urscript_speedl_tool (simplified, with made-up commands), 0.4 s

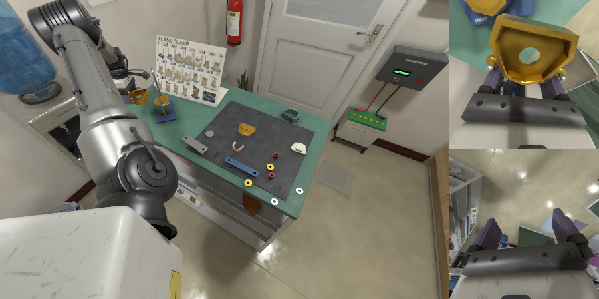R 357 376 -369, 0 100 0, 12 0 -99, 94. L -431 511 696, 0 100 -1, -3 -1 -100, 66. Base. Head 83 53. Camera 676, 0 80 61, 100 0 0

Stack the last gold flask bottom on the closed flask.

right: speedl(in_tool([0.000, 0.000, 0.000, 0.00, 0.00, 0.00]), a=5)
right: rq_move(0)
left: speedl(in_tool([0.065, -0.126, 0.072, 0.00, 0.00, -0.77]), a=5)
left: rq_move(102)
set_base([0.000, 0.000, 0.000])
set_head([0.00, 0.00])
